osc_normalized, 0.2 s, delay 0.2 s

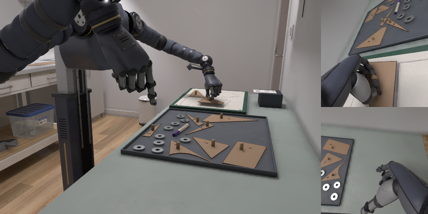R 426 -455 255, -26 48 -84, 88 -23 -41, 72, tips 15 -12 123, 15 106 124, 6 44 75, -10 40 66, -21 39 60. L 448 391 39, 3 -5 -100, -57 82 -6, 2, tips 17 -34 106, 18 -57 108, 6 -44 68, -10 -41 61, -21 -40 55. Base. Camera 687 -977 363, -34 90 -26, 94 35 0

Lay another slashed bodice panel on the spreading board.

[0.000, 0.000, 0.000, 0.000, 0.000, 0.000, -0.50, 0.000, 0.000, 0.000, 0.000, 0.000, 0.000, 0.000, 0.000, 0.000, 0.000, 0.000, 0.000, 0.000, 0.000, 0.000, 0.004, -0.001, -0.011, 0.022, 0.001, 0.007, 1.00, 0.000, 0.000, 0.000, 0.000, 0.000, 0.000, 0.000, 0.000, 0.000, 0.000, 0.000, 0.000, 0.000, 0.000, 0.000, 0.000, 0.000, 0.000]
